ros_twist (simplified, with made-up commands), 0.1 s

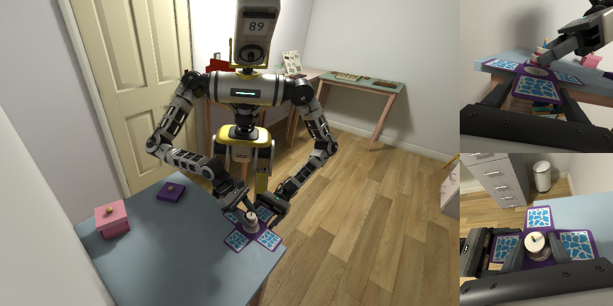R 461 62 34, 32 67 -67, 90 -44 0, 45. L 411 98 -15, 81 -58 0, -58 -81 0, 85. Base. Camera 919 32 590, -83 -9 -55, -12 99 3

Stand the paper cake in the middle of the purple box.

right_twist: {linear: {x: 0.002, y: 0.000, z: -0.034}, angular: {x: 0.00, y: 0.00, z: 0.00}}
right_gripper: {position: 0.043}
left_twist: {linear: {x: 0.001, y: 0.004, z: -0.003}, angular: {x: -0.06, y: 0.05, z: -0.02}}
left_gripper: {position: 0.082}
cmd_vel: {linear: {x: 0.000, y: 0.000}, angular: {z: 0.00}}
